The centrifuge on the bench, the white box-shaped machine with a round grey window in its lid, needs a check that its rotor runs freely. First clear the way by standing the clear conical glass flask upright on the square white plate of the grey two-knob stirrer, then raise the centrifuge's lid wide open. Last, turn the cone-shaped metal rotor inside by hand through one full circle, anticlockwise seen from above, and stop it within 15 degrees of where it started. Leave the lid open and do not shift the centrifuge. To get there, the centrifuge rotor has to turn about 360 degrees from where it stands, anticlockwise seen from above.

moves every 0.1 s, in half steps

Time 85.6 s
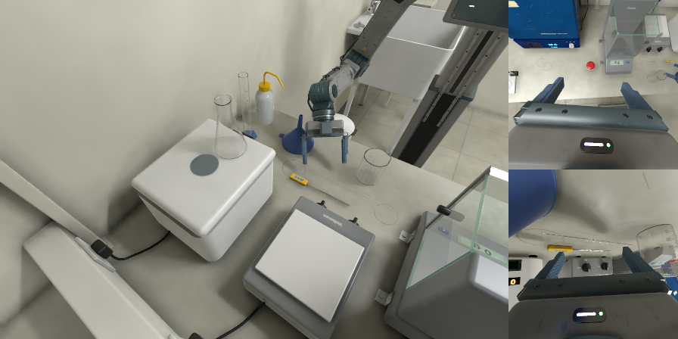C550 R548652378500566425600495497110e596634494 L697544315459581458427498569110e806519353

R501498502 L501498504
R500488500502496506500
R497474497504490514497
R494452493507480525500
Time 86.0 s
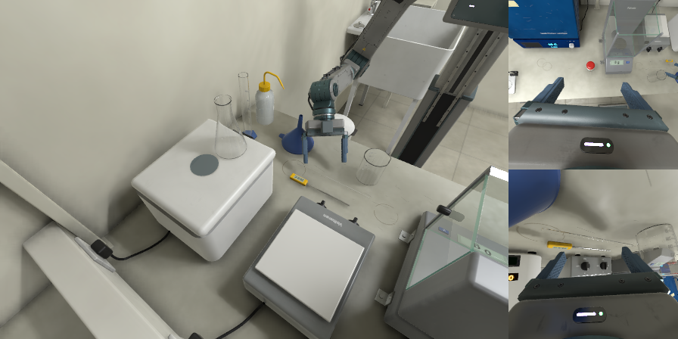C550 R548650377500567426600500500107e596634493 L697544315459581458427498569110e806519353

R491432490510470537500
R487420489515462546500
R481416491516458552496
R474418495517456554500
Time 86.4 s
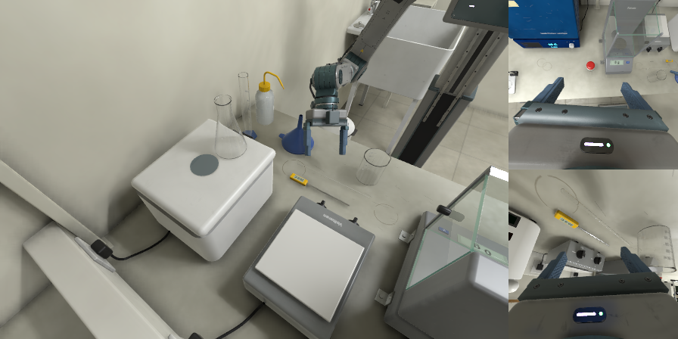C550 R546638375497572431595524521103e591633486 L697544315459581458427498569110e806519353

R467422501517456554500
R462428506519456553500
R457430510519458553495
R453434511519458553500
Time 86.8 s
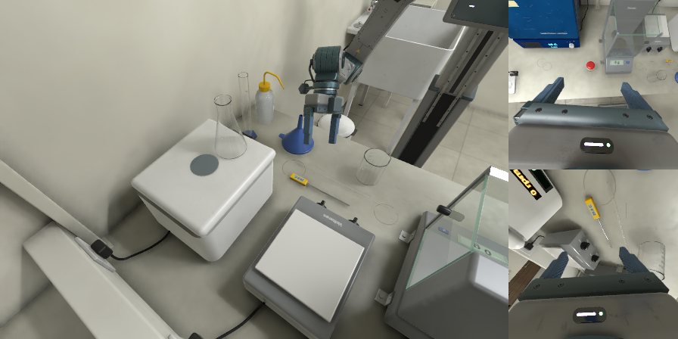C550 R539626376491577437575547546098e584630479 L697544315459581458427498569110e806520353

R449436510519458553500
R446438508519456553500
R444438507521456554495
R442440508521456554500
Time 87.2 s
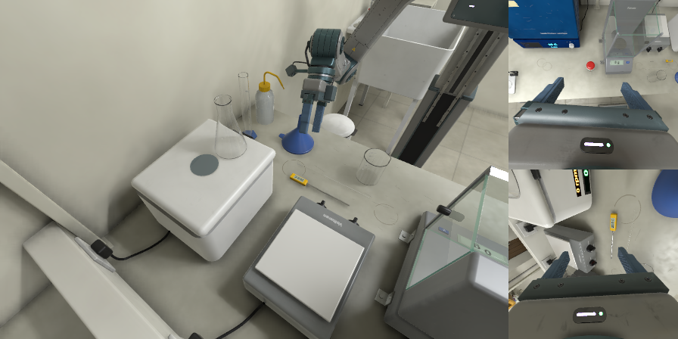C550 R531616377482580443544559568093e576626474 L697544315459581458427498569110e806520353

R438440507522458552500
R433442506522458552500
R429440505524458551495
R428442503526458551500
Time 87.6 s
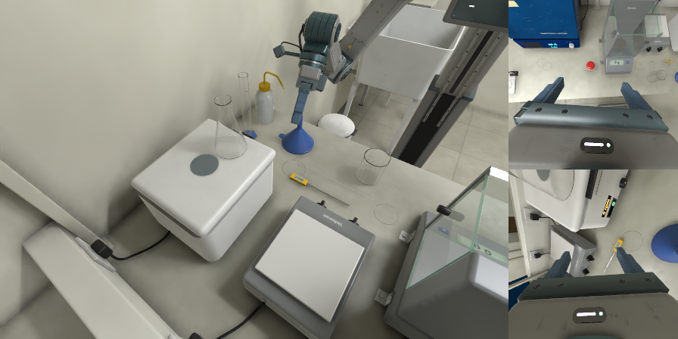C550 R520607377471580448509556582088e569621468 L697544315459581458427498569110e806520353

R427440499526458551497
R427438497526458551500
R426436495528458550500
R428432493528458550500
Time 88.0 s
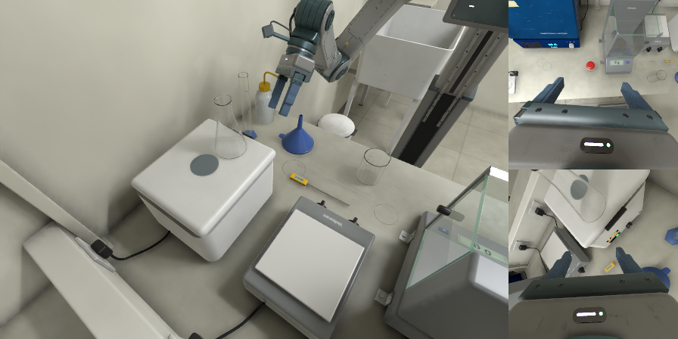C550 R507597376460578452474540588085e563615462 L697544315459581458427498569110e806520353

R431430490530458550495
R435428489530460550500
R439428488530462548500
R449434489526466543500
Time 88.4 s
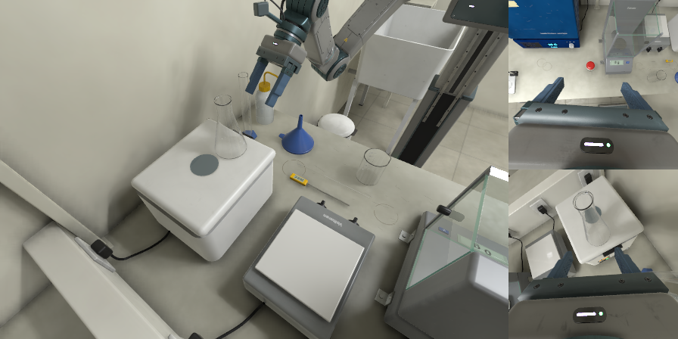C550 R497586374450574455446514583080e559609455 L697544315459581458427498569110e806520353

R461446492520474534500
R474464497513482524500
hold
hold
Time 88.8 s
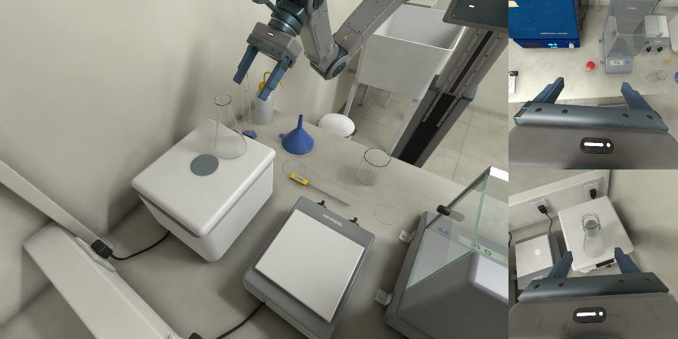C550 R492580373445571455437500578080e557606451 L697544315459581458427498569110e806520353

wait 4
R502496506
hold
hold
hold
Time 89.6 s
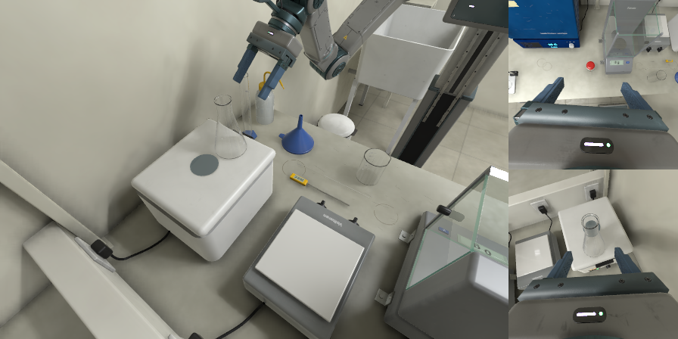C550 R492580373445571455437500578080e556606451 L697544315459581458427498569110e806520353

hold
R487504491500500500497
R471510479500500500494
R452518461
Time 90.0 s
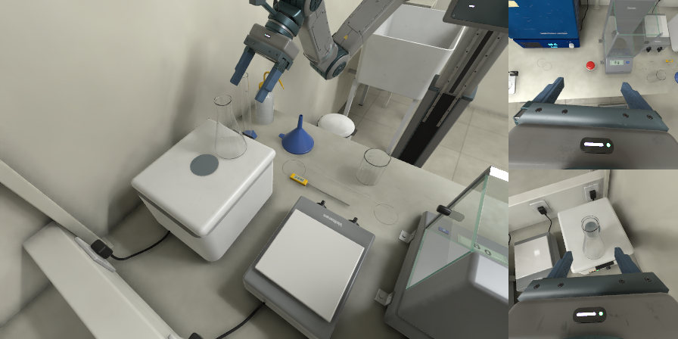C550 R490581371445571455437500578080e556605450 L697544315459581458427498569110e806520353

R439526450500500500490
R436528449
R442528454500500500496
R453524463
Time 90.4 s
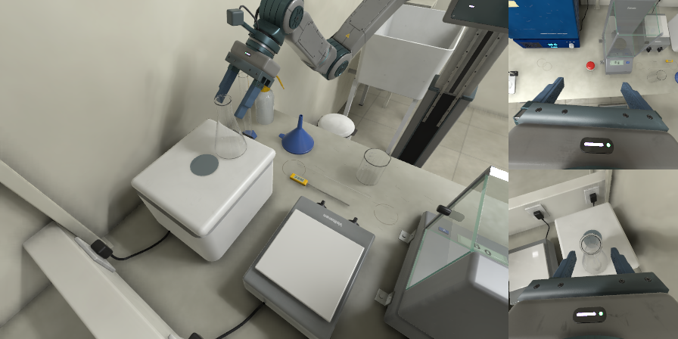C550 R480586363445571456437500578066e556601444 L696544315459581458427498569110e806520353

R464518473
R479510485
R490502494
hold
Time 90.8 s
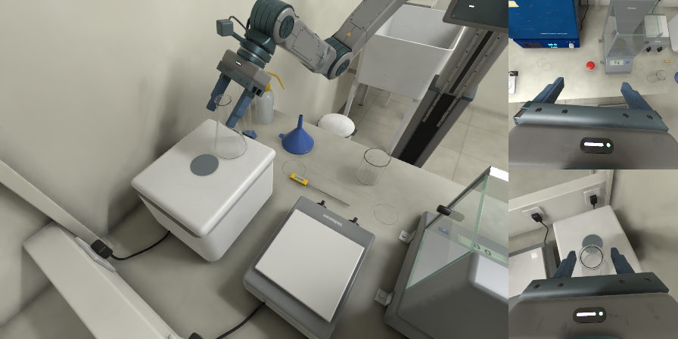C550 R476588360445571455437500578066e556599441 L697544315459581458427498569110e806520353

R499498502500500500486
hold
hold
hold
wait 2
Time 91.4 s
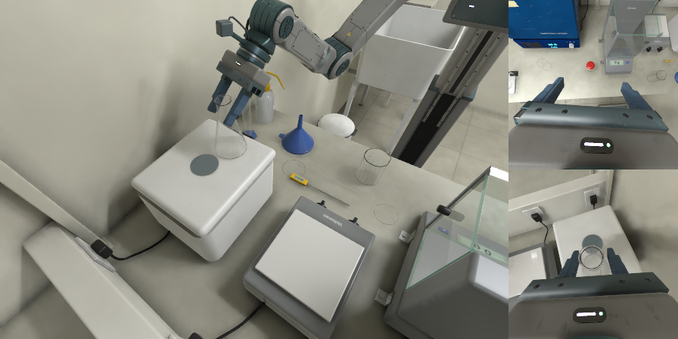C550 R476588360445571456437500578052e555599441 L697544315459581458427498569110e806520353

R501498502500502500460
R499498502500502500460
R499498502500500500464
hold
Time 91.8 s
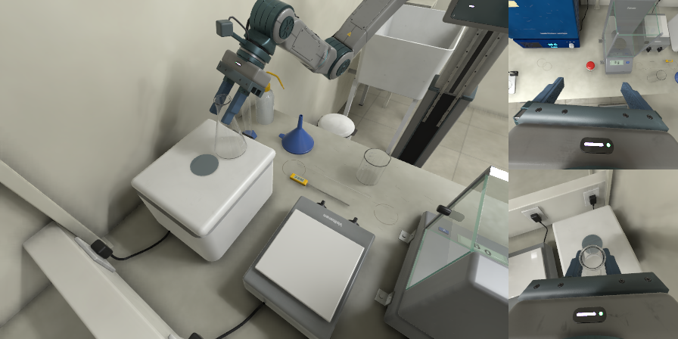C550 R476588360445571456437500578036e556599441 L697544315459581458427498569110e806520353

hold
hold
hold
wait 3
R505476496
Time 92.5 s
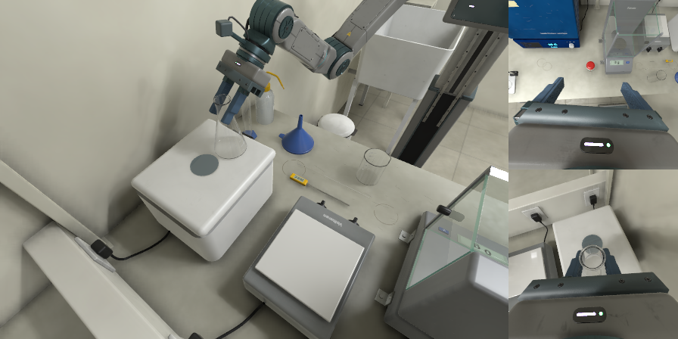C550 R476588360445571456437500578036e555599441 L697544315459581458427498569110e806520353

R513456486498498501500
R534446456498492501500
R555452427500486500500
R576470398500482500500
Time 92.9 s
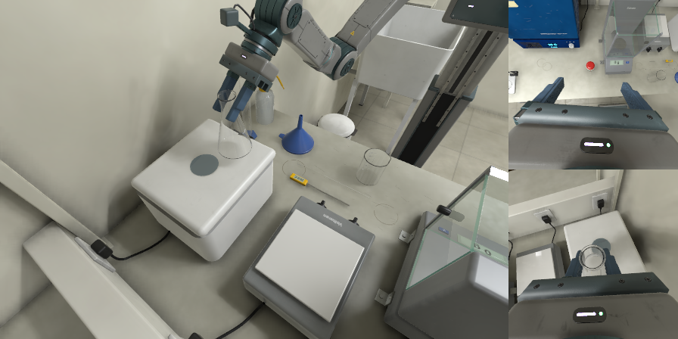C550 R481581352447571453433500575036e557596435 L696544315459581458427498569110e806520353

R587484385501478502500
R592498380500478500500
R592500380498476501500
R590502380498476501500
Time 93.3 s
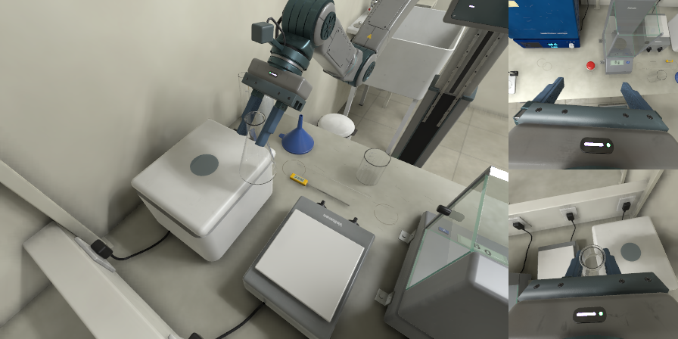C550 R495581332454571447425500566036e566593421 L697544314459581458427498569110e806520353

R588502383498476501500
R588504383500476500500
R589512385500476500500
R585532388500480500500
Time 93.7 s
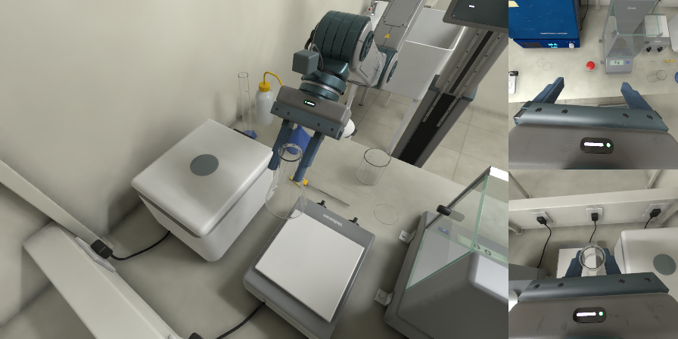C550 R510582311461571441416500555036e575589409 L697544315459581458427498569110e806520353

R578556398500482500500
R563582419
R544598442
R528596467
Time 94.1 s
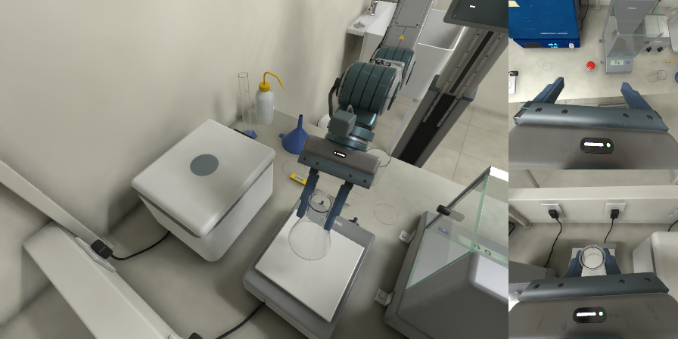C550 R520596297465571439413499550036e583588404 L697544314459581458427498569110e806520353

R518578481
R509546494
R506520498
hold
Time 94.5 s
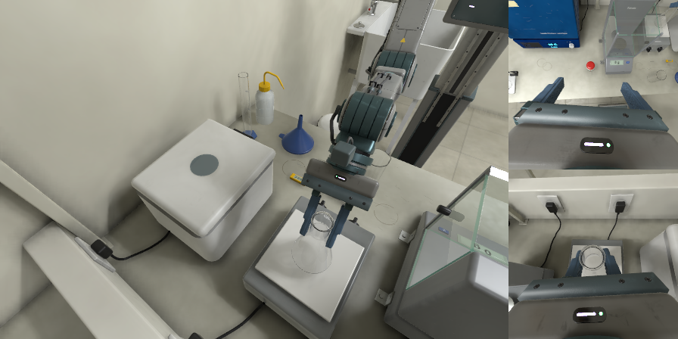C550 R521604295465571439413500550036e586590404 L697544315459581458427498569110e806519353

R501496504500498500500
hold
hold
hold
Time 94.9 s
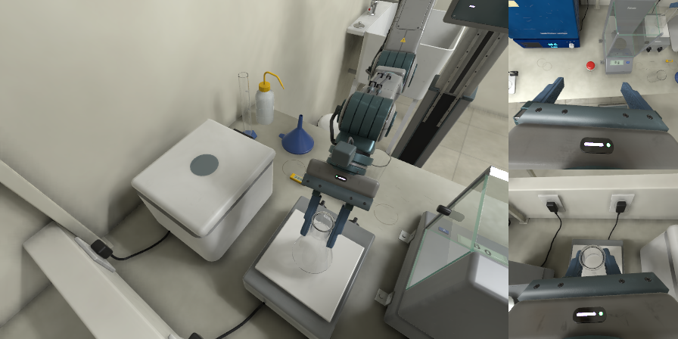C550 R521604295465571439413500549036e586590404 L697544315459581458427498569110e806520353

R499508504
R499520504498500499500
R501532504
R499534504
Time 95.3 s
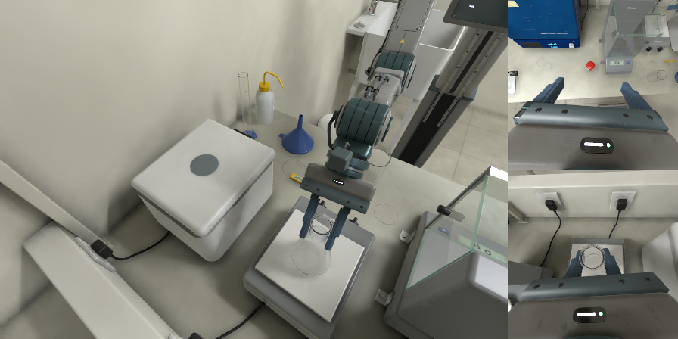C550 R521608295466571438413500549036e586591405 L697544315459581458427498569110e806519353

R501524504
R500512506500500500526
hold
hold
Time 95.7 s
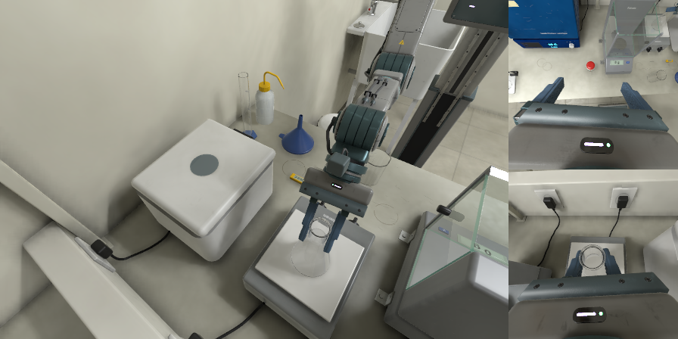C550 R521610295465570438413500549036e586592405 L697544315459581458427498569110e806519353

hold
hold
hold
hold
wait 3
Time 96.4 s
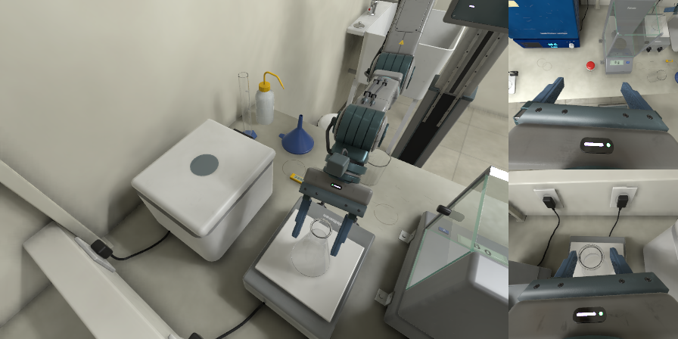C550 R521610296466571438413500549062e586592405 L697544315459581458427498569110e806519353

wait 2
R510490522
R523482546
R540474578
R549470603500502500493
